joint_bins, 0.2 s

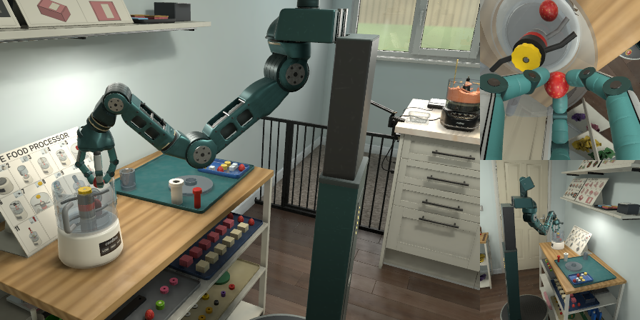R joints -45 46 89 -21 -100 -156, 488 355 235, 0 1 -100, -98 -19 0, 22, tips 0 -22 151, 14 8 151, -17 10 152. Torso joints 682. Base. Camera -258 1192 699, 35 -87 -35, -93 -38 2

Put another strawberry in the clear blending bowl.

128 128 129 128 127 128 37 128 122 130 135 132 131 119 131 132 128 128 128 128
